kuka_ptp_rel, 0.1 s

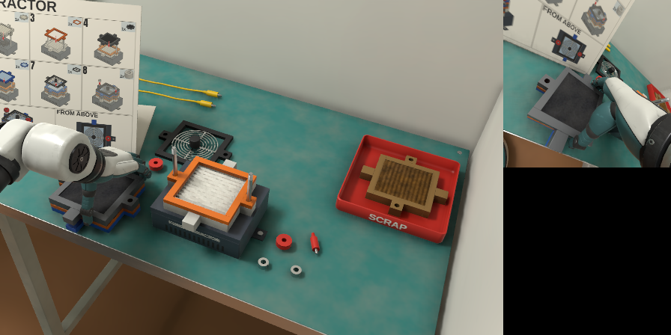R joints -9 9 105 7 -59 3, 400 -277 24, 0 0 -100, 100 -1 0, 96, tips 17 -18 120, 21 113 119, 4 112 121, -13 112 119, -28 107 100. Torso joints 451. Base. Camera -126 -735 733, 68 25 -69, 39 -92 6

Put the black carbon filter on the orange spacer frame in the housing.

PTP_REL {A1 -0.03, A2 0.38, A3 2.21, A4 0.14, A5 -2.14, A6 0.45}
SET_thumb({thumb_x -0.8, thumb_y 1.8, thumb_z -0.2})
